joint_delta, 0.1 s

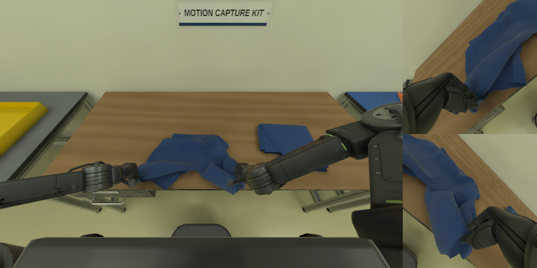R joints 93 44 -137 141 -154 71 -63, 328 -152 883, -18 0 -98, 98 -1 -18, 0, tips 14 33 105, 17 45 106, 3 42 106, -10 38 102, -23 40 91. L joints 81 82 -122 139 25 -57 80, 329 275 882, -17 0 -99, -99 0 17, 0, tips 13 -34 106, 19 -44 106, 4 -44 106, -10 -38 102, -24 -40 92. Torso joints 776. Base. Head 0 52. Camera 128 1 1440, 62 0 -78, 0 -100 0

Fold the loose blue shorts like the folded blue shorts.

R491497497484487490497500t503532482i499480490m501489493l500500500 L491494496483489514505501t504464480i497522490m501510494r500499500l500499500 E500500
